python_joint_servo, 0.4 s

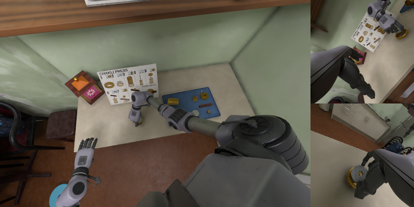R joints 25 -1 44 -149 88 54, 441 -77 45, 2 1 -100, -50 87 0, 31, tips 15 15 111, 24 77 111, 5 44 65, -12 42 58, -28 39 53. L joints -14 31 105 -121 39 122, 439 240 201, 41 2 -91, -65 71 -27, 96, tips 15 12 123, 26 -105 124, 5 -106 125, -16 -106 122, -40 -102 103. Torso joints 626. Base. Camera 201 -38 913, 26 -25 -93, -68 -73 0
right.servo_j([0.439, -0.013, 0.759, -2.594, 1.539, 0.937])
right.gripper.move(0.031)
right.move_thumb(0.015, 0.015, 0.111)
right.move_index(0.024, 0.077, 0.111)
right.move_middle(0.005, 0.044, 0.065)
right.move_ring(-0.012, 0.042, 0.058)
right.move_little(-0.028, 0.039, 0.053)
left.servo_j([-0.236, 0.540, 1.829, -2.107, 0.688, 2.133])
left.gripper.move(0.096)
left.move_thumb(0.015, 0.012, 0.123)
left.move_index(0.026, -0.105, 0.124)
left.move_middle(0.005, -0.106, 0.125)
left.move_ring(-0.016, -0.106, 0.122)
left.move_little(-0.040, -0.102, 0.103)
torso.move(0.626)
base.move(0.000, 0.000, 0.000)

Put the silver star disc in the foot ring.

right.servo_j([0.501, -0.027, 0.617, -2.612, 1.479, 0.912])
right.gripper.move(0.016)
right.move_thumb(0.015, 0.019, 0.110)
right.move_index(0.024, 0.073, 0.111)
right.move_middle(0.005, 0.045, 0.065)
right.move_little(-0.027, 0.039, 0.053)
left.servo_j([-0.236, 0.540, 1.828, -2.103, 0.689, 2.132])
